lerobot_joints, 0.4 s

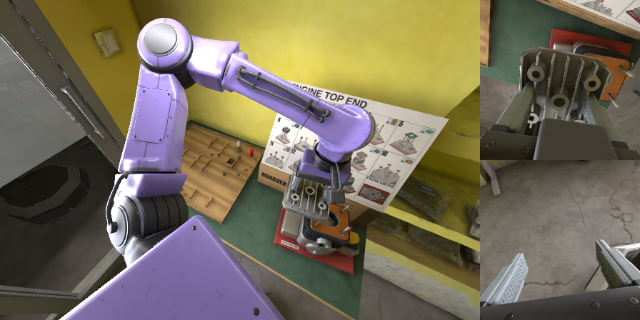R joints 16 27 53 52 -59 -52 37, -100 -287 486, -82 0 -57, 0 100 0, 94. L joints 137 37 59 120 -32 -89 120, 398 107 1080, 0 0 -100, 44 -90 0, 69. Torso joints 777. Base. Head 48 50. Camera 103 56 1488, 43 48 -77, 74 -68 0
{"right_j1.pos": 16.5, "right_j2.pos": 26.8, "right_j3.pos": 52.6, "right_j4.pos": 51.6, "right_j5.pos": -59.0, "right_j6.pos": -51.7, "right_j7.pos": 36.7, "right_grip.pos": 100, "left_j1.pos": 136.7, "left_j2.pos": 37.3, "left_j3.pos": 59.2, "left_j4.pos": 119.5, "left_j5.pos": -31.5, "left_j6.pos": -89.1, "left_j7.pos": 120.3, "left_grip.pos": 73, "t1.pos": 776.6, "forward.pos": 0.0, "left.pos": 0.0, "turn_left.pos": 0.0, "pan.pos": 47.5, "tilt.pos": 50.0}

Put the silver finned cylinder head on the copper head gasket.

{"right_j1.pos": 16.4, "right_j2.pos": 26.7, "right_j3.pos": 52.6, "right_j4.pos": 51.4, "right_j5.pos": -59.0, "right_j6.pos": -51.7, "right_j7.pos": 36.6, "right_grip.pos": 100, "left_j1.pos": 136.0, "left_j2.pos": 36.7, "left_j3.pos": 58.9, "left_j4.pos": 119.5, "left_j5.pos": -33.0, "left_j6.pos": -87.5, "left_j7.pos": 120.1, "left_grip.pos": 62, "t1.pos": 776.8, "forward.pos": 0.0, "left.pos": -0.1, "turn_left.pos": 0.0, "pan.pos": 47.5, "tilt.pos": 49.9}
